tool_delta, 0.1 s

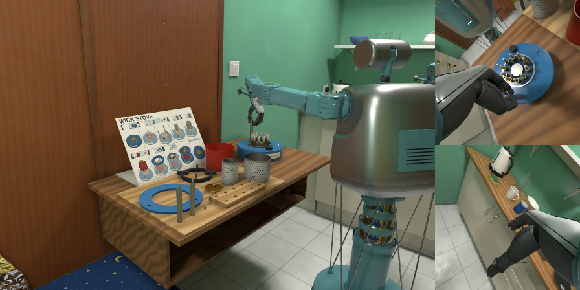R 1118 254 1708, 0 100 0, 28 0 96, 96, tips 15 -12 123, 21 106 124, 4 106 125. L 199 371 1689, -29 93 24, -72 -37 58, 13, tips 16 -31 124, 21 -59 125, 4 -59 126. Base. Camera 538, 0 29 96, 100 -2 0

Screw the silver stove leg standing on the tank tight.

R500500500 L501501500500481546487t500495499i500503499m500503499 B500500500
